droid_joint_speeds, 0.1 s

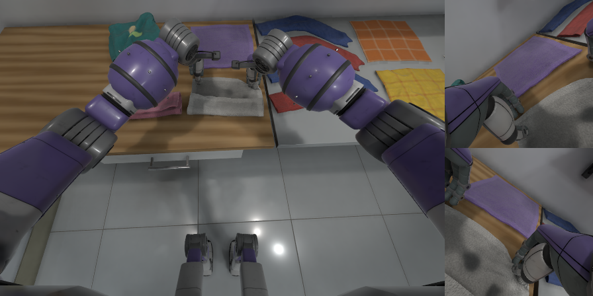R joints 78 25 -62 81 27 -67 51, 618 -98 779, -3 0 -100, 100 -1 -3, 0, tips 16 45 122, 21 57 126, 4 55 125, -13 51 122. L joints 73 17 -47 76 19 -71 40, 636 81 792, -3 0 -100, -100 1 3, 24, tips 14 -27 124, 21 -67 126, 4 -66 125, -13 -66 122. Torso joints 406. Base. Head 0 66. Camera 154 0 1262, 41 0 -91, 0 -100 0

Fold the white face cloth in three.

[0.00, 0.00, 0.00, 0.00, 0.00, 0.00, 0.00, 1.00, 0.000, 0.000, 0.000, 0.000, 0.000, 0.000, 0.000, 0.000, 0.000, 0.000, 0.000, 0.000, -0.01, -0.02, -0.01, -0.07, -0.01, 0.06, -0.01, 0.58, 0.008, 0.056, 0.008, -0.003, -0.047, -0.003, 0.000, -0.052, -0.002, 0.000, -0.051, 0.000, 0.000, 0.000, 0.000, 0.00, 0.00, 0.00]
